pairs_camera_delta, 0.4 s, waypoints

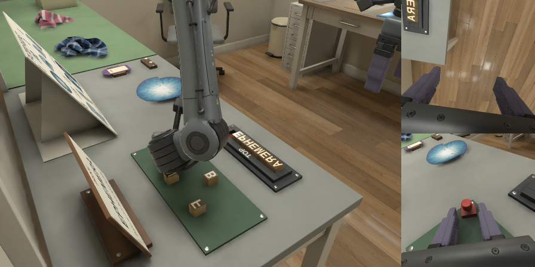R -61 12 796, -2 -10 99, 100 -1 2, 37. L 381 -112 631, 0 81 58, 84 -32 44, 94. Camera 1305, 0 -81 -58

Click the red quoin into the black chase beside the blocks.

R: position x=-2 y=-3 z=-20 rotation rx=-6.3 ry=+0.2 rz=-0.1 | L: position x=+0 y=+0 z=+0
